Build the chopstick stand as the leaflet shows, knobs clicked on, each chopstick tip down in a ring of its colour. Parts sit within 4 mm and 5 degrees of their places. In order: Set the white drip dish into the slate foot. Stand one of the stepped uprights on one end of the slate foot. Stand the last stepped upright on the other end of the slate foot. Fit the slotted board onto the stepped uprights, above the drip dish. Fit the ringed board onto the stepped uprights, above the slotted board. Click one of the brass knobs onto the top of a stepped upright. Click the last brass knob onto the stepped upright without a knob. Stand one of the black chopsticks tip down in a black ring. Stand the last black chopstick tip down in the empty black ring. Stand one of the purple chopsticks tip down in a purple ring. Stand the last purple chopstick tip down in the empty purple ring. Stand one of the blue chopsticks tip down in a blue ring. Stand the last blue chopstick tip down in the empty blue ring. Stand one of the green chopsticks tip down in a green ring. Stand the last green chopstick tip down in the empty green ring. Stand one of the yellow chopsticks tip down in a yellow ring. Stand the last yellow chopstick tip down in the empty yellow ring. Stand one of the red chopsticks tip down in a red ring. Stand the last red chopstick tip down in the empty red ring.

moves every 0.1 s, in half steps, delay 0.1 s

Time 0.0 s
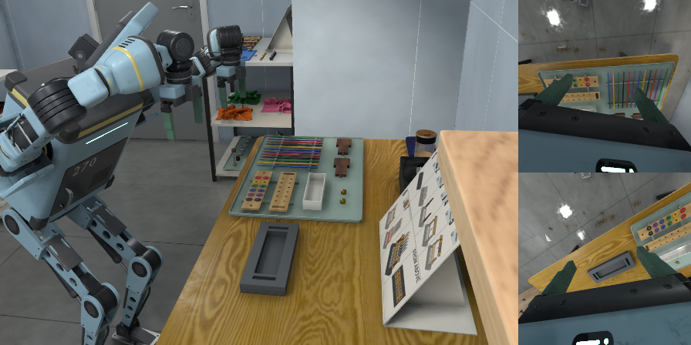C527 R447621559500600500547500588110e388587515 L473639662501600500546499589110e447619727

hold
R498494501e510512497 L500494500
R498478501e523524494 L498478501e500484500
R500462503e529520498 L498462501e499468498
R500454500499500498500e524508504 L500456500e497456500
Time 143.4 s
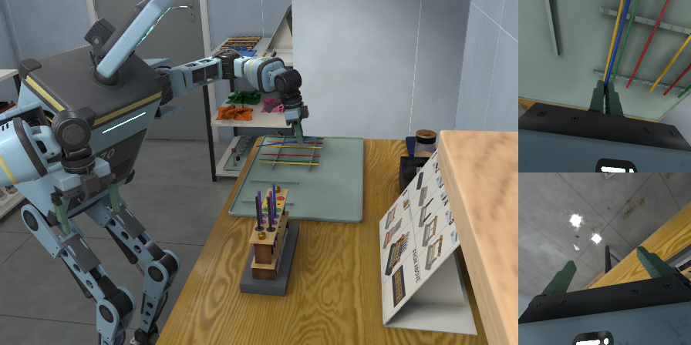C527 R401647493500600500571500570110e331612467 L528677658520598493523502597005e466620720

L477460398493504482500e531484468
L477462401492504483500e533484461
L477460401492504481500e535480457
L478460402492504481500
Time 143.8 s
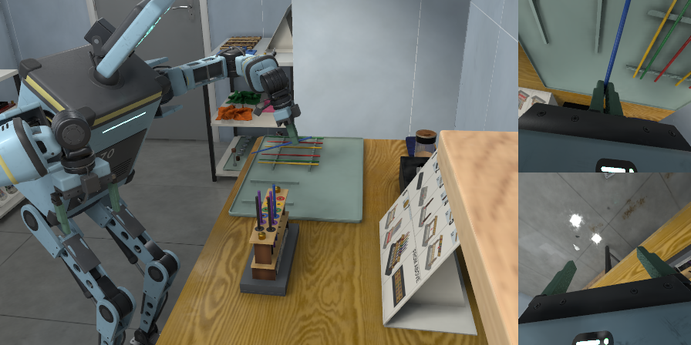C527 R401647493500600500571500570110e331612467 L524669638531594488526503597005e472617713

L479458399492504481500
L479458399491504479500
L477458398491504476500
L479458399490504475500e535476428
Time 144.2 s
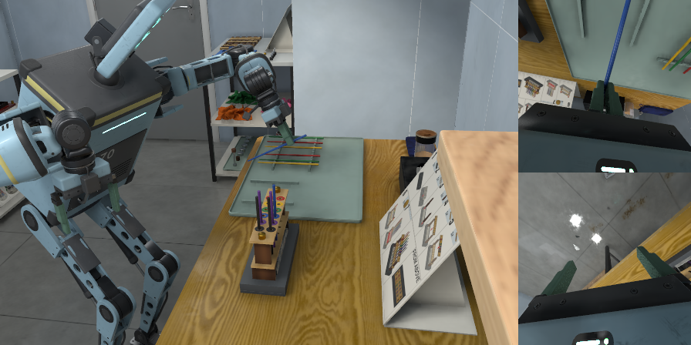C527 R401647493500600500571500570110e331612467 L519659614546587481530505595005e481612701

L480456398489506473500e531472424
L480456398489506470500e529476421
L479454399488506469500e524478412
L477454398487506467500e520482407
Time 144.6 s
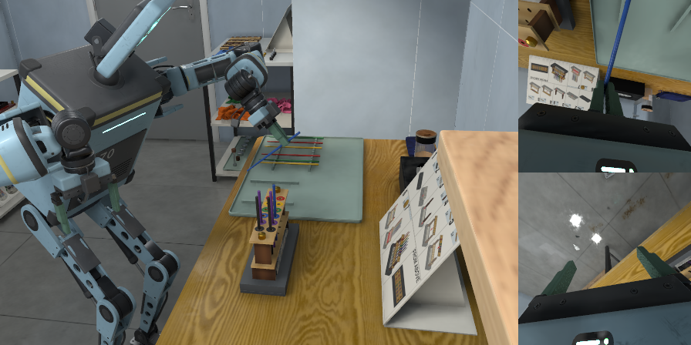C527 R401647493500600500571500570110e331612467 L515651594559576473534506594005e488607684

L479454399487506467500e513478405
L479454399488506466500
L477452398488506466500
L476452396487508467500
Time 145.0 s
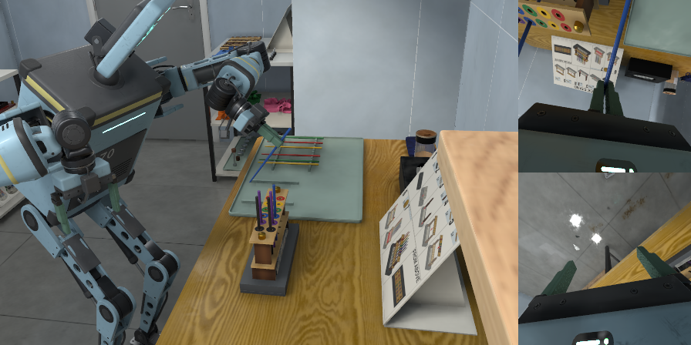C527 R401647493500600500571500570110e331612467 L509639569576554463540506591005e491603663

L477454398487508467500e489488403
L476452399485506466500e482482404
L476452399487506464500e475486402
L473454399487506464500e473492409
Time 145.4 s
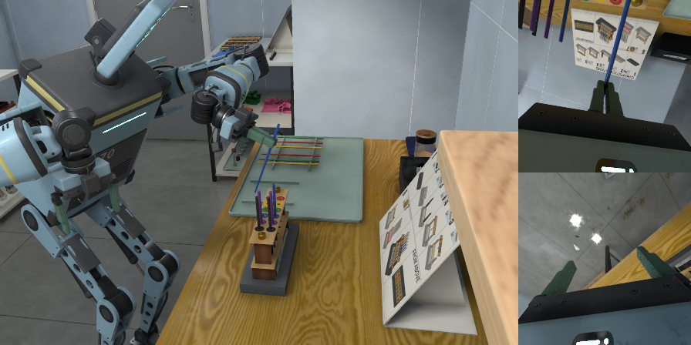C527 R401647493500600500571500570110e331612467 L504629547584530455546504589005e489600642

L474460403487508467500e471500416
L477474413488506472500e470506424
L484494438492504481500
L491514466496502488500
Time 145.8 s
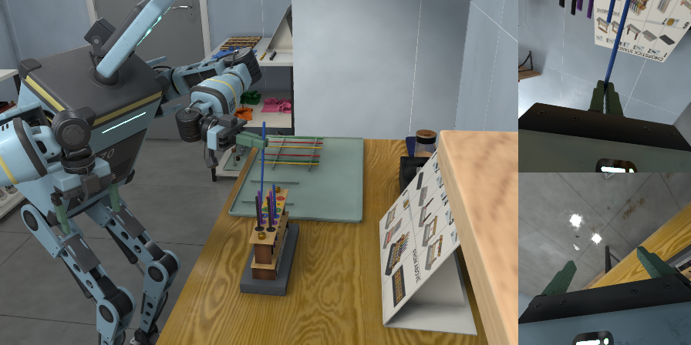C527 R401647493500600500571500570110e331612467 L498621526586505450550501586005e483600623

L498520488499502496500
hold
hold
hold
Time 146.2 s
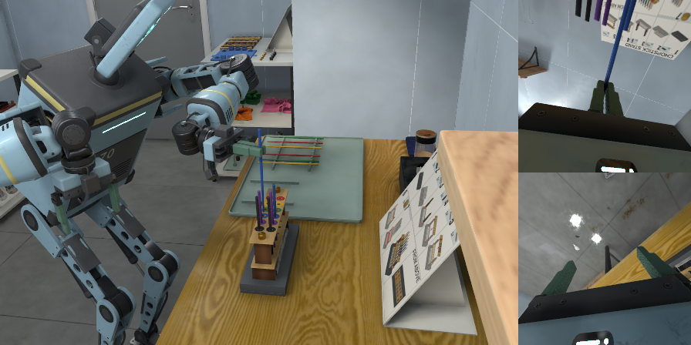C527 R401647493500600500571500570110e331612467 L497623522586500448552500586005e481602618

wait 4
L500502500
hold
hold
hold
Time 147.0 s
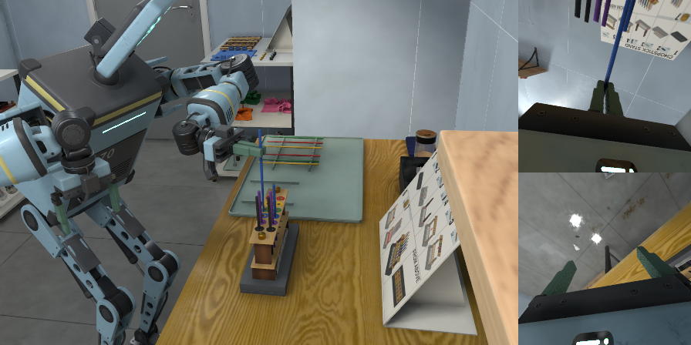C527 R401647493500600500571500570110e331612467 L497624522586500448552500586005e482603618

L500502500
L500506500499500498500
L500508500
L500510500
L500516500
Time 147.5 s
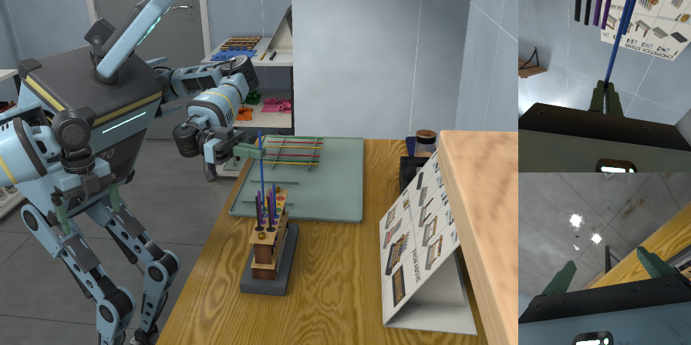C527 R401647493500600500571500570110e331612467 L497625522586499448552500586005e482603618

L500524500
L500538500e499516493
L502548499e500522490
L502554499e498528488
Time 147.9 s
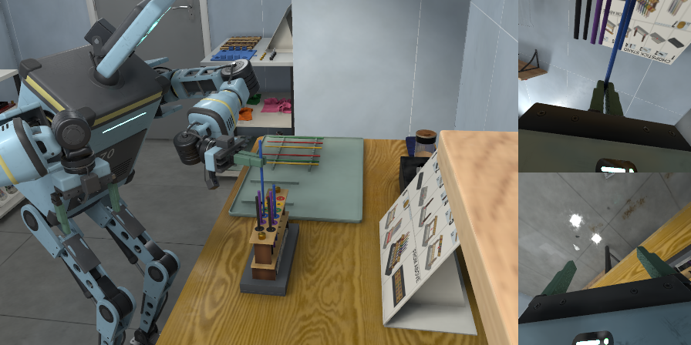C527 R401647493500600500571500570110e331612467 L497632522586499448552500586005e482606617

L500554500e498532488
L498550501e501528494
L501544502e498526491
L503550500e498532491
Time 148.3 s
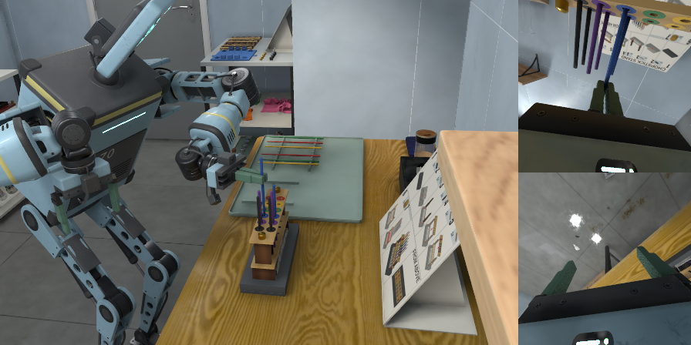C527 R401647493500600500571500570110e331612467 L497642522585499448552500585005e482612615

L500556500e496534488
L500556500
L500550500
L500540500
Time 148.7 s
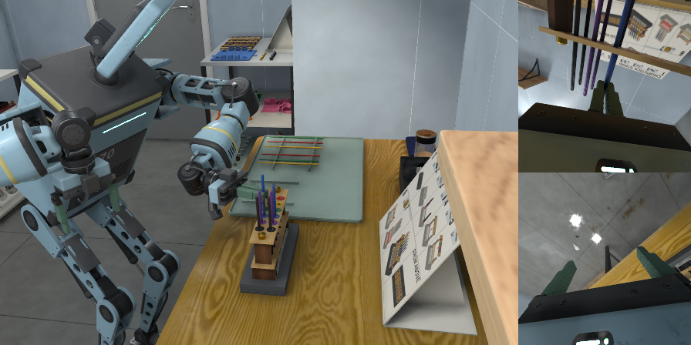C527 R401647493500600500571500570110e331612467 L497654522586499448552500586005e481619613

L500526500
L501514502
hold
hold
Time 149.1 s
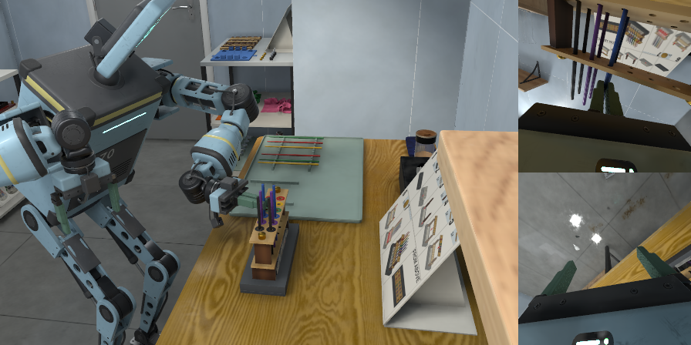C527 R401647493500600500571500570110e331612467 L497659522585499448552500585005e481624613

L502500499
hold
hold
L500500500
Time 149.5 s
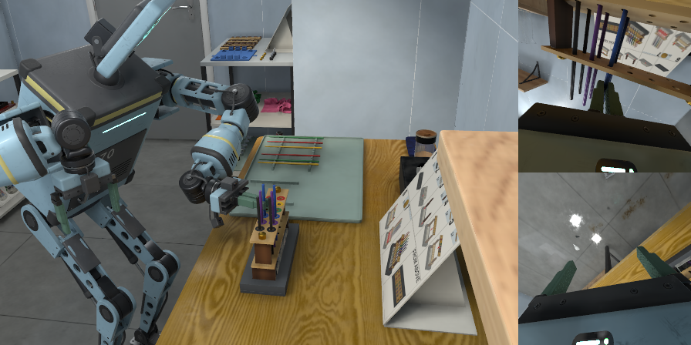C527 R401647493500600500571500570110e331612467 L497659522585499448552500585005e481624613

hold
L500500500500500500512
hold
hold
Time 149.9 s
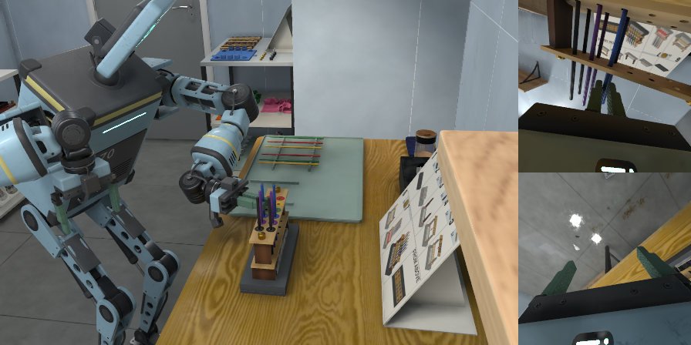C527 R401647493500600500571500570110e331612467 L497659522585499448552500585017e481624613

hold
L498500501
L486500508e499494498
L475500520e500492500
